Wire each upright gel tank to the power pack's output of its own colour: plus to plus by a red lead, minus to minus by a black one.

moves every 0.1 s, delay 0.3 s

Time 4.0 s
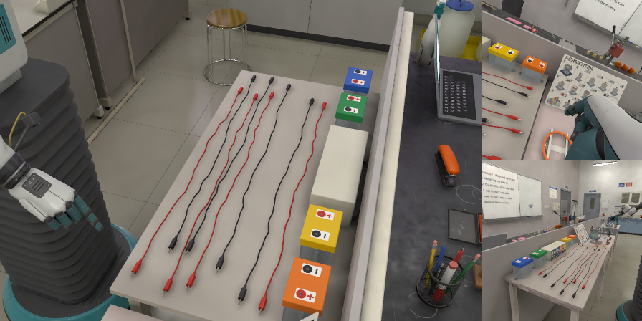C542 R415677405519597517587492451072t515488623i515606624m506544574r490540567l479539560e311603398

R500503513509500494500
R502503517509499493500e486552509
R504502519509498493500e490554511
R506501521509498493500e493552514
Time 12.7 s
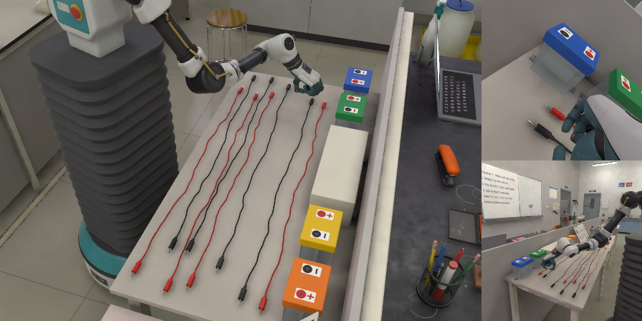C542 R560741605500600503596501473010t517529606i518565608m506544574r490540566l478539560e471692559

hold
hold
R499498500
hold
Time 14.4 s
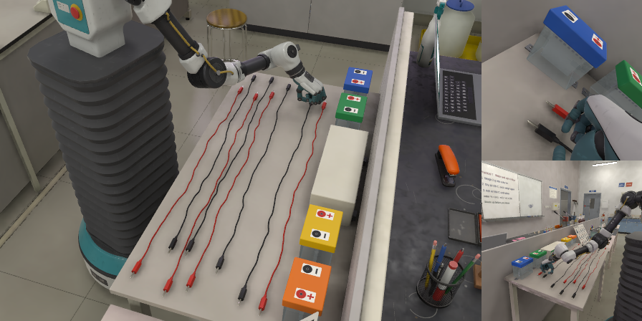C542 R563749603500600500595500469009t517530606i518564608m506544574r490540566l478539560e472692566

hold
R498501500t500499500
Ri499502500
hold
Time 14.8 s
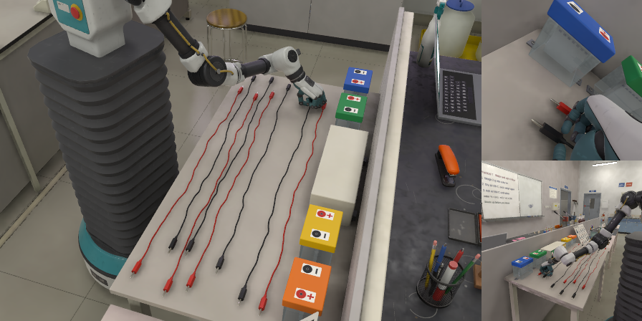C542 R564753603501600500595499469006t517531606i518562607m506543574r490540566l479539559e472692568

Ri499502501
hold
Rt500504501i500497501
Ri500496501
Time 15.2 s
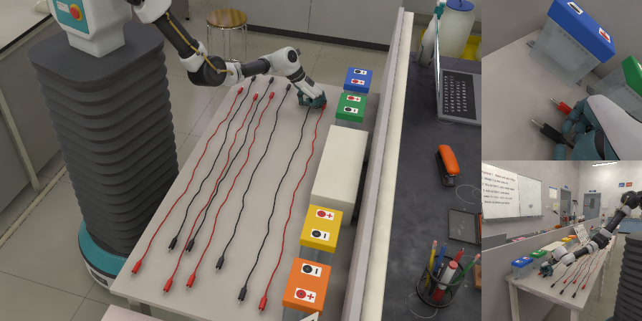C542 R564753603501600500595499469007t517531606i518563607m506543574r490540567l479539560e472692568

R498500500
Rt500503500i500495500
Ri500495500
Rt500499500
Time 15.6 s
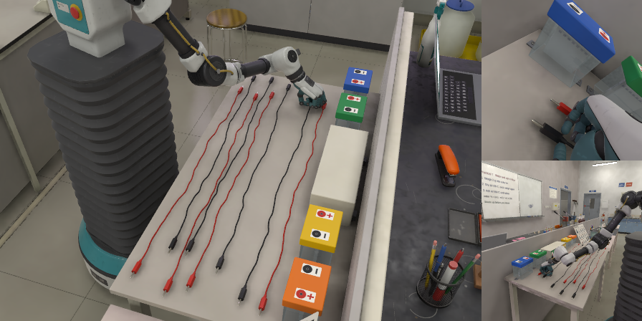C542 R564753603501600500595499469004t517534606i518561608m506543574r490540567l479539560e472692568

Ri500499500
Rt501500499i501498499m500500499r500500499l500501499
Rt501504498i501496498m500500497r500500497l501500498
Rt501504498l501500497
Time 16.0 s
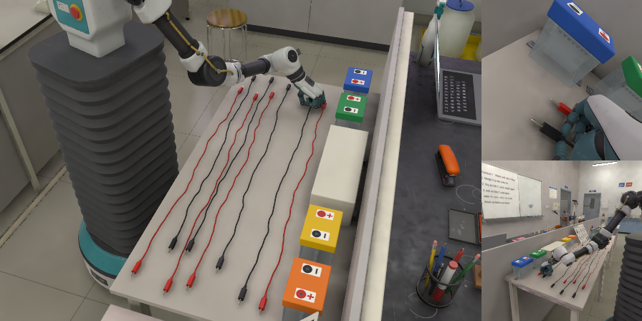C542 R564753603501600500595499469000t517535607i518557608m506543574r490540567l479539560e472692568

Rt500505498i500496498m500500497r500500497l501500497
Rm500500497r500500497
Rm500500497r500500497l501500498
Rt501504498i501496499m500500497r500500497l500500498
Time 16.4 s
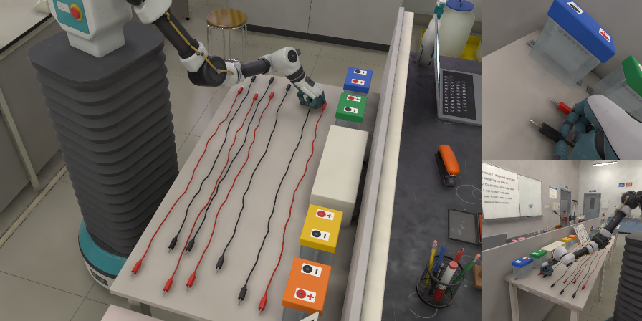C542 R564753603501600500595499469000t518536606i519555607m506543572r490540564l479539558e472692568

R499498499m500500497r500500497l500500498
R499495499m500500497r500501497l500500498
R498488497
R498481495t500505498i500496498m500500497r500501498l500501498
